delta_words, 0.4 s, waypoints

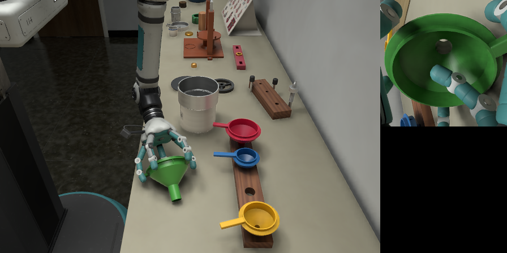R -59 610 612, 30 46 -83, 44 71 55, 90, tips 0 -76 147, 72 -23 146, -4 -5 133, -45 61 147, -73 -23 146. Base. Camera 1413, 0 61 80, 100 0 0

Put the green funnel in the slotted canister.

R left 1 away 1 cw 2 open 1t500500500i501499501m500500500r500500500l500500500
